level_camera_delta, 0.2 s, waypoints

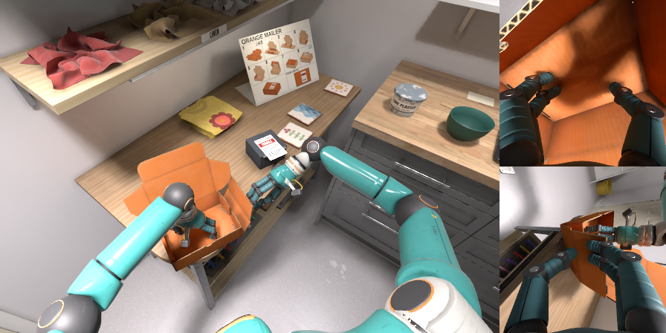R 26 675 440, -71 56 -42, -52 -83 -22, 14, tips 0 -17 145, 12 14 145, -12 14 146. L -156 762 387, 2 99 12, -100 2 3, 78, tips 0 49 146, 12 -51 146, -12 -41 147. Base. Camera 1582, 1 76 65, 100 -2 0

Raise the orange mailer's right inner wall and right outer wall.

R477499491511493492503t500500501i500504501m500501501 L500512498500500501505t500499500i500490501m500499500 B500500500
